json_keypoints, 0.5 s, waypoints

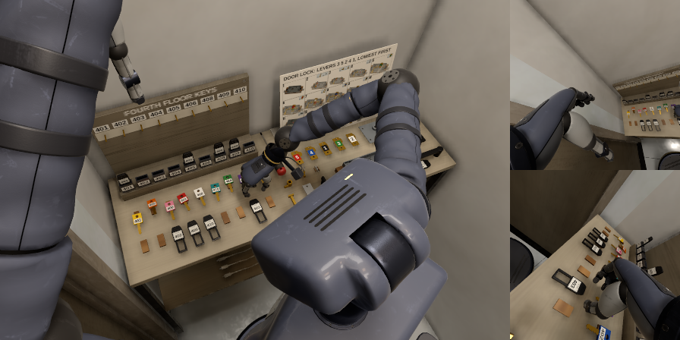R 435 -249 63, -1 -1 -100, 38 92 -1, 23, tips 15 20 125, 15 74 126, 6 43 74, -10 41 66, -22 39 59. L 413 49 761, 0 0 -100, -100 0 0, 96, tips 15 12 123, 21 -106 124, 4 -106 125, -13 -107 122, -28 -104 102. Base. Camera 53 176 1061, 37 -40 -84, -73 -69 1
{"right": {"points": [436.4, -247.3, 183.4, 427.3, -268.5, 63.6, 443.6, -228.7, 63.1], "thumb": [15.2, 20.2, 124.5], "index": [14.9, 73.5, 125.7], "middle": [6.2, 42.9, 74.3], "ring": [-10.1, 40.7, 65.6], "little": [-21.6, 38.6, 59.5]}, "left": {"points": [412.7, 49.0, 881.2, 354.6, 48.8, 761.3, 470.6, 48.9, 761.1], "thumb": [15.0, 12.0, 123.1], "index": [21.1, -105.7, 124.2], "middle": [4.0, -106.2, 125.3], "ring": [-12.5, -106.9, 121.5], "little": [-28.1, -104.4, 102.2]}, "base": [0.0, 0.0, 0.000]}

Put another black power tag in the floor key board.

{"right": {"points": [437.4, -249.3, 170.6, 400.9, -258.3, 54.6, 416.8, -218.1, 54.6], "thumb": [15.5, 19.8, 124.5], "index": [14.8, 72.7, 125.7], "middle": [6.1, 43.1, 74.0], "little": [-21.3, 38.6, 59.5]}, "left": {"points": [412.4, 48.2, 881.7, 354.4, 48.1, 761.7, 470.4, 48.1, 761.7]}, "base": [0.1, 0.0, 0.000]}
